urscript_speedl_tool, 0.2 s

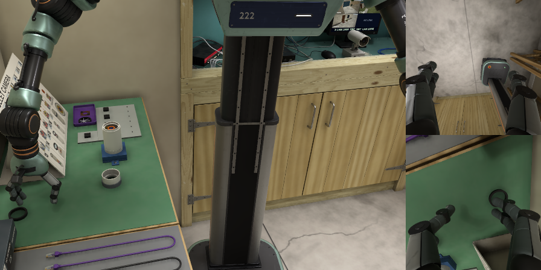R -423 718 810, -2 100 0, -100 -2 0, 68, tips 0 -43 146, 12 42 146, -12 42 146. L 594 538 623, 0 100 0, -100 0 -8, 126, tips 0 75 145, 12 -74 147, -12 -74 147. Base. Camera 1627, 1 53 85, 100 -3 0

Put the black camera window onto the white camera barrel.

speedl(in_tool([-0.018, 0.197, 0.053, -0.02, 0.00, 0.01]), a=5) # right
rq_move(116) # right
set_thumb([0.000, 0.000, 0.000]) # right
set_index([0.000, 0.000, 0.000]) # right
set_middle([0.000, 0.000, 0.000]) # right
speedl(in_tool([0.000, 0.000, 0.000, 0.00, 0.00, 0.00]), a=5) # left
rq_move(0) # left
set_thumb([0.000, 0.000, 0.000]) # left
set_index([0.000, 0.000, 0.000]) # left
set_middle([0.000, 0.000, 0.000]) # left
set_base([0.000, 0.000, 0.00])
